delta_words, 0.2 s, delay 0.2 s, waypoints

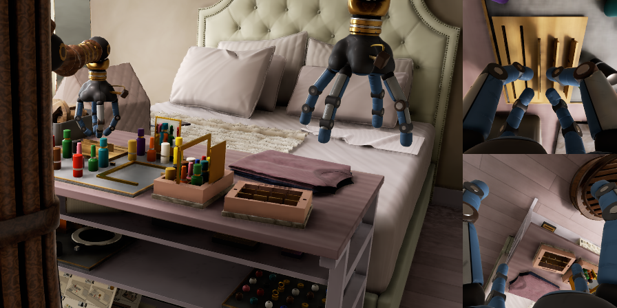R 255 227 1096, 0 100 0, -77 0 64, 195, tips 0 -110 179, 109 0 179, 0 109 179, -109 0 179. L -433 469 1916, 0 100 -1, 36 -1 -93, 36, tips 0 28 179, 28 0 179, 0 -28 179, -28 0 178. Base. Camera 553, 2 26 96, 100 -6 0

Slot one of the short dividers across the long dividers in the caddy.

R right 0 tipaway 0t500500500m500500500 L down 5 away 1 tipaway 0 open 1t500499499i500500500m500500500r499500500 B500500500
